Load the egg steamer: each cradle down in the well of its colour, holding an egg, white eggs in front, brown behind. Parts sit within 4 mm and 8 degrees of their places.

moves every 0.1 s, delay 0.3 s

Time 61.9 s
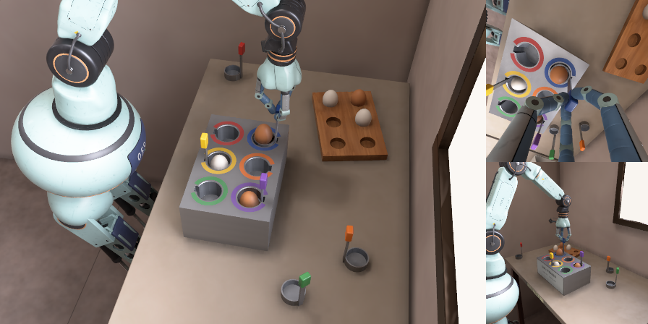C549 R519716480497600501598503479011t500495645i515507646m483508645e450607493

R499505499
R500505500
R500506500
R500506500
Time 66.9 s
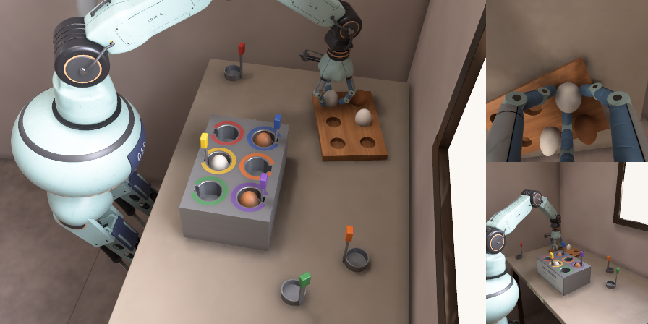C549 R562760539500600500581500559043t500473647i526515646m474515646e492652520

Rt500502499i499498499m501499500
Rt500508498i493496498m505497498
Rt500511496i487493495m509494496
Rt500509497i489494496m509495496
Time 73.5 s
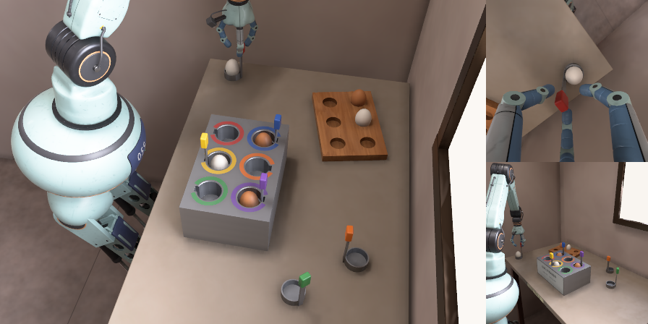C549 R498742575500600500490500599045t500470647i527516647m474515646e456617531

R500501500t500506500i496497500m504498500
hold
R500501500t500506500i495497500m504498500
Rt500506500i495498500m504498500
Rt500506500i495498500m504498500
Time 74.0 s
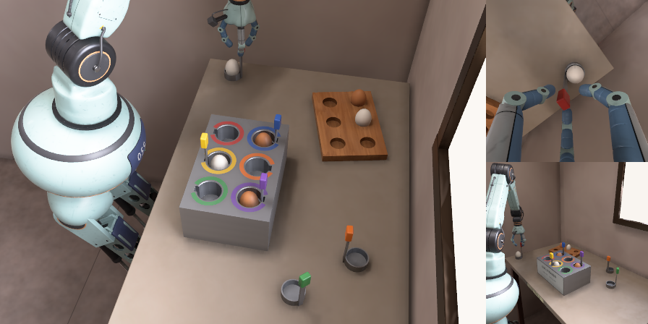C549 R498742574500600500490500599041t500472647i525514647m475514646e456617531

Rt500506500i495497500m504497500
Rt500506500i495497500m504497500
Rt500501500i495497500m504497500
Ri495497500m499500500
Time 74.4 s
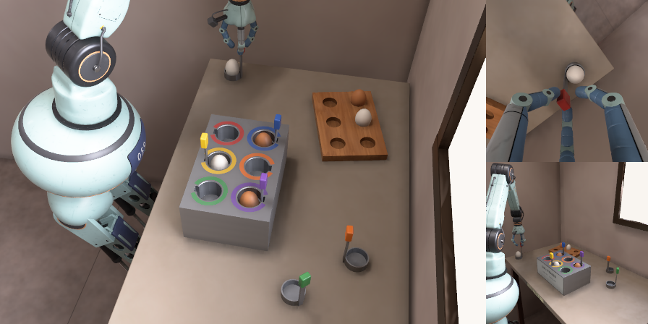C549 R498742574500600500490500599028t500480647i520512647m480512646e456617531

Ri495497500
Ri495497499
Ri495497499
Ri495497500
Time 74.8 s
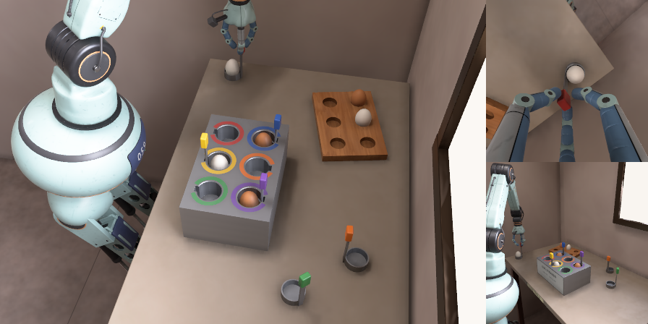C549 R498742574500600500490500599023t500481647i514508647m481511647e456617531

hold
Ri496498500
Ri495497500
Rt500507497i493496496m508495497
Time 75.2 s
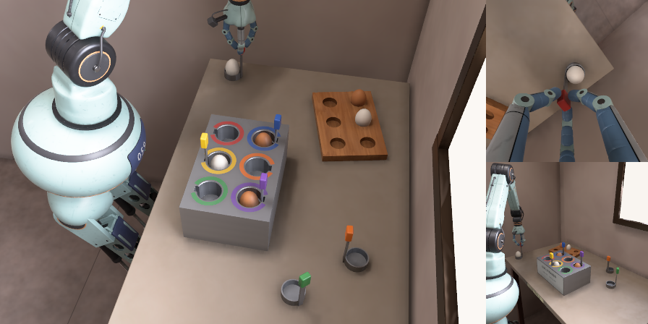C549 R498742574500600500490500599019t500481647i509505646m480512647e456617531

Rt500512494i489493491m514492493
Rt500513494i489493491m515491492
hold
Ri490494493m513490493
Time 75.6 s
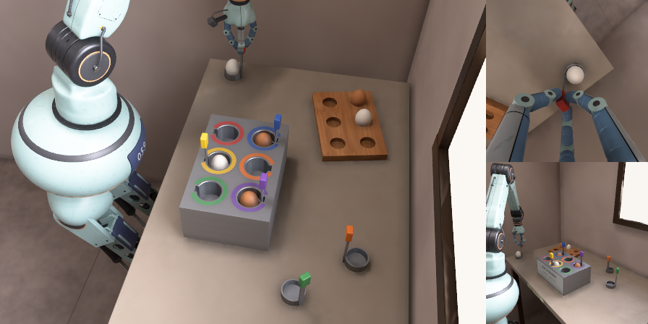C549 R498742574500600500490500599014t500482647i504503646m481511646e456617531

hold
Rt500512495i489494493m513489493
Ri489493492
Rt500512494
Ri488493492m514488492
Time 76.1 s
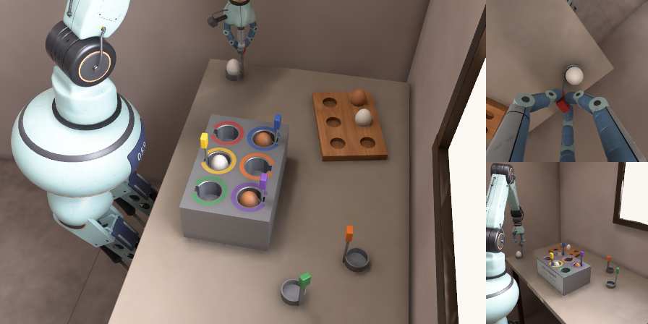C549 R498742574500600500490500599012t500483646i504502645m483512646e456617532

R500499500t500513494i488492491
R500492500500501500500m515487491
R499484497500503500500i487492491
R497474484500509500500t500514493
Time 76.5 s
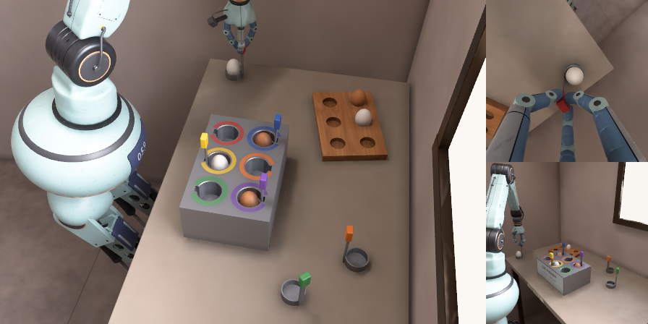C549 R498742574500600500490500599012t500484646i504503645m483512646e456617532

R495467470500516500500t500515493i486492490m517486490
R495466460500527500500t500515492i486491489m517486489
R494470457500536501500
R494476460500541501500
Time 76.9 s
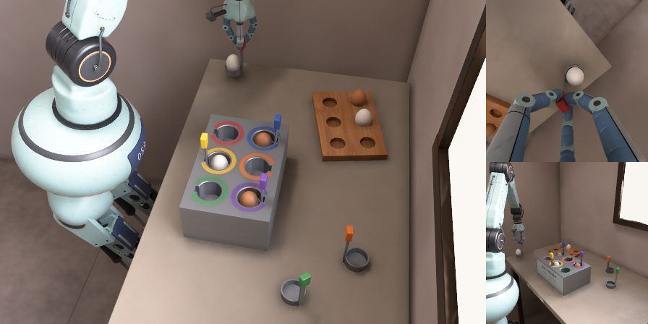C549 R497735572500600499496501600011t500484646i503502645m483511646e453613527

R495482466499543501500
R496486471499543501500
R496488473500543501500
R496488474500543500500
